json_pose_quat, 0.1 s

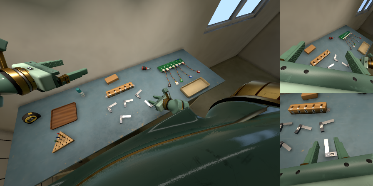R 334 -255 92, 75 22 -62, 28 -96 1, 40. L 454 68 419, 57 -71 -41, -78 -63 0, 110. Camera 99 -32 656, 48 -25 -84, -47 -88 0
{"right": {"position": [0.334, -0.255, 0.092], "rotation": [0.059, -0.890, -0.130, -0.433], "gripper": 0.040}, "left": {"position": [0.454, 0.068, 0.419], "rotation": [0.234, 0.758, -0.362, 0.490], "gripper": 0.110}}

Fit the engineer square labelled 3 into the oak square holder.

{"right": {"position": [0.333, -0.241, 0.067], "rotation": [0.053, -0.894, -0.114, -0.430]}}
